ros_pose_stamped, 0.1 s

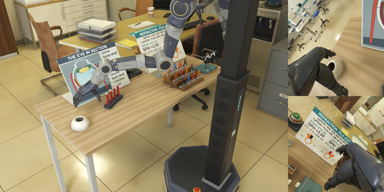R 349 -348 348, 0 0 -100, 100 0 0, 96, tips 15 -12 123, 21 106 124, 4 106 125, -13 107 122, -28 104 102. L 447 541 105, 0 -1 -100, -63 -78 0, 96, tips 15 16 121, 21 -106 124, 4 -111 123, -12 -111 119, -28 -107 100. Base. Camera -599 1264 891, 56 -64 -52, -76 -65 -2
right_pose: {position: {x: 0.3487, y: -0.3481, z: 0.3483}, orientation: {x: -0.707, y: -0.707, z: 0.000, w: 0.001}}
right_gripper: {position: 0.0960}
right_thumb: {thumb_x: 0.0149, thumb_y: -0.0120, thumb_z: 0.1231}
right_index: {index_x: 0.0211, index_y: 0.1056, index_z: 0.1242}
right_middle: {middle_x: 0.0039, middle_y: 0.1063, middle_z: 0.1253}
right_ring: {ring_x: -0.0125, ring_y: 0.1067, ring_z: 0.1216}
right_little: {little_x: -0.0282, little_y: 0.1044, little_z: 0.1022}
left_pose: {position: {x: 0.4470, y: 0.5413, z: 0.1045}, orientation: {x: 0.943, y: -0.333, z: 0.002, w: 0.003}}
left_gripper: {position: 0.0960}
left_thumb: {thumb_x: 0.0150, thumb_y: 0.0159, thumb_z: 0.1208}
left_index: {index_x: 0.0210, index_y: -0.1057, index_z: 0.1241}
left_middle: {middle_x: 0.0043, middle_y: -0.1106, middle_z: 0.1232}
left_ring: {ring_x: -0.0123, ring_y: -0.1111, ring_z: 0.1192}
left_little: {little_x: -0.0280, little_y: -0.1074, little_z: 0.1001}
base: {forward: 0.0000, left: 0.0000, turn_left: 0.000}

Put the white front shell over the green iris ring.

left_pose: {position: {x: 0.4404, y: 0.5898, z: 0.0941}, orientation: {x: 0.957, y: -0.290, z: 0.000, w: -0.001}}
left_thumb: {thumb_x: 0.0150, thumb_y: 0.0165, thumb_z: 0.1208}
left_index: {index_x: 0.0215, index_y: -0.1103, index_z: 0.1219}
left_ring: {ring_x: -0.0122, ring_y: -0.1108, ring_z: 0.1190}
left_little: {little_x: -0.0284, little_y: -0.1090, little_z: 0.0987}
base: {forward: -0.0002, left: 0.0002, turn_left: 0.000}
